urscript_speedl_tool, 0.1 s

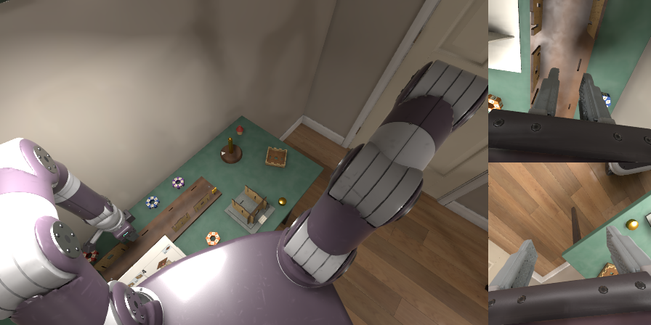R 380 700 368, 0 100 0, -94 0 -34, 94. L -389 810 229, 0 100 1, -75 -1 67, 30. Base. Camera 1750, 0 84 54, 100 0 0

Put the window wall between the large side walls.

speedl(in_tool([0.001, 0.003, -0.002, 0.00, 0.00, 0.00]), a=5) # right
rq_move(0) # right
speedl(in_tool([0.227, 0.067, 0.024, 0.00, 0.00, 0.00]), a=5) # left
rq_move(175) # left
set_base([0.000, 0.000, 0.00])
